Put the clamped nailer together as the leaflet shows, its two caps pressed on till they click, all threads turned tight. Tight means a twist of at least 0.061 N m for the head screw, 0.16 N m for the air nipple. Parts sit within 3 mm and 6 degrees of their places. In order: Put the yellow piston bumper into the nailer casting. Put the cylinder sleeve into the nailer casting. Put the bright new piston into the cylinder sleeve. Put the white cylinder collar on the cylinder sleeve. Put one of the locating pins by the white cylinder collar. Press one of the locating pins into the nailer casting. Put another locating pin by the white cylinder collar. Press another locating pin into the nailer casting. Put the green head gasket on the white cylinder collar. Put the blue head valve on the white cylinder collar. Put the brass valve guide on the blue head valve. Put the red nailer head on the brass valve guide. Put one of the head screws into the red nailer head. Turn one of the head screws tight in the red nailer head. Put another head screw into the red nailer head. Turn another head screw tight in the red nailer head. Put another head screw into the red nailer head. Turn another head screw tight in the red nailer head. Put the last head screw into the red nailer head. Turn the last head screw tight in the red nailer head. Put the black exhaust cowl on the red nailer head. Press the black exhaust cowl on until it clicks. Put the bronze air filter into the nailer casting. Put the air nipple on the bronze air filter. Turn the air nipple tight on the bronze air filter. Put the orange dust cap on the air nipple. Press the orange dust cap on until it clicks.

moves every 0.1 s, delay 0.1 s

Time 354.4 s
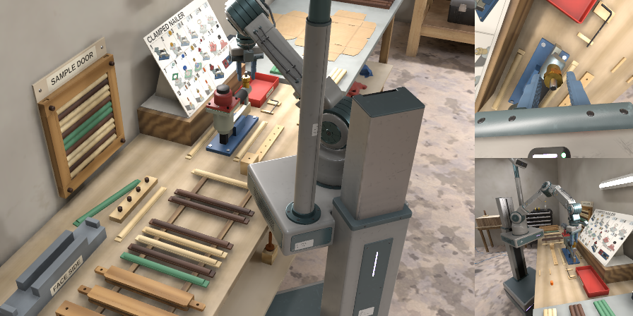C536 R507754706500600500592500540037e508659626

R500500500500446500500e515490505
R501500500500446500500
R500500500500446500500
R500500500500446500500e514492505
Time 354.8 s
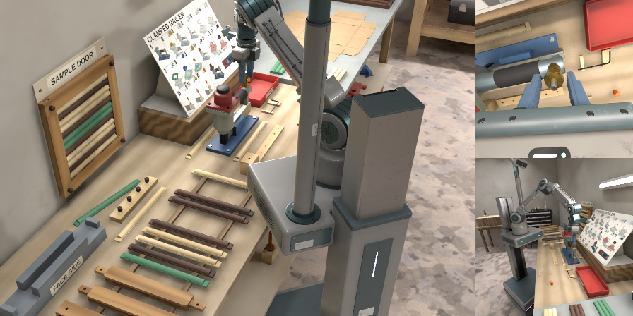C536 R507754706500600500545500589037e513656628

R500499500500446500500
R500500500500446500500
R500500500500446500500e516494506
R500500500500446500500
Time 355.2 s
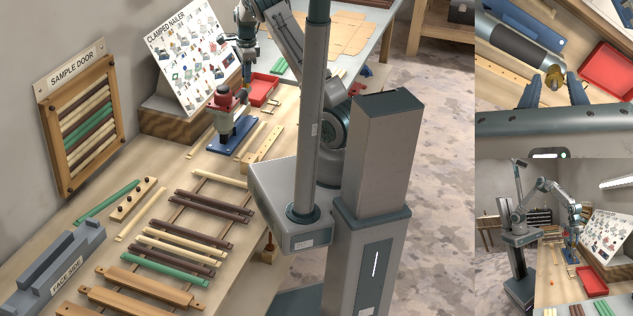C536 R507754706500600500469500595037e520652631

R500500500500446500500
R500499500500446501500e515495506
R501500500500450500500
R500500500500468500500
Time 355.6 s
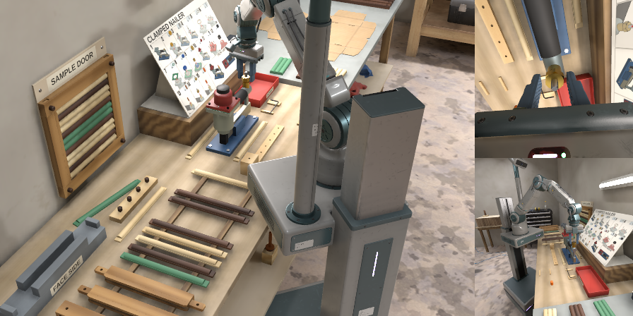C536 R507754706500600500411500546037e527650633

R500500500500487500500
R500499500
R499499499500500500463
R500500500
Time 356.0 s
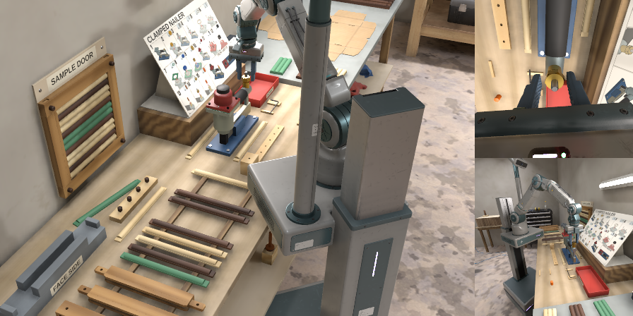C536 R507754706500600500404500527037e529650634

hold
hold
R501500500500504500500
R501500500500522500500
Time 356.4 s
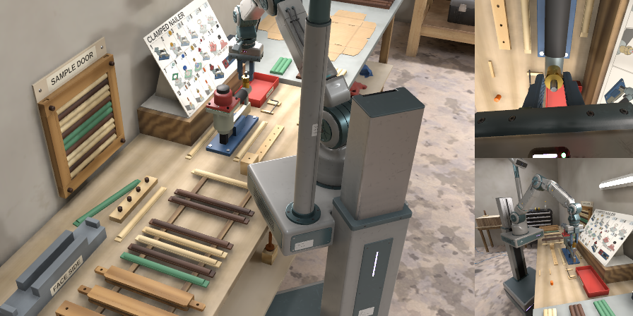C536 R507754706500600500404500528027e529650634

R501501500500542500500
R501501500500553500500e483505493
R501501500500555500500
R501501500500555500500
